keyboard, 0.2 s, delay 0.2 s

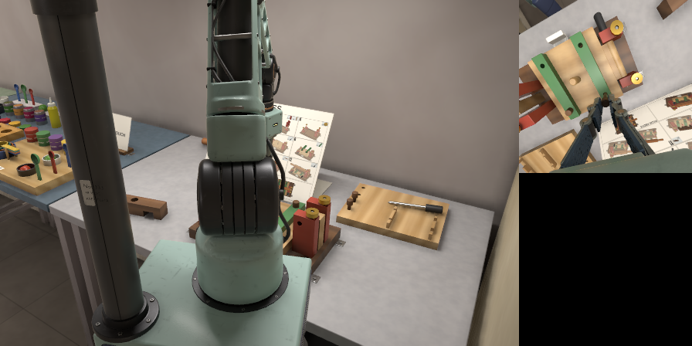R 2 508 987, 0 100 0, -74 0 67, 16. Base. Camera 1500, 0 45 89, 100 0 0

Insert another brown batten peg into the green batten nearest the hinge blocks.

> f6 s1 i1 q1 j1 x16
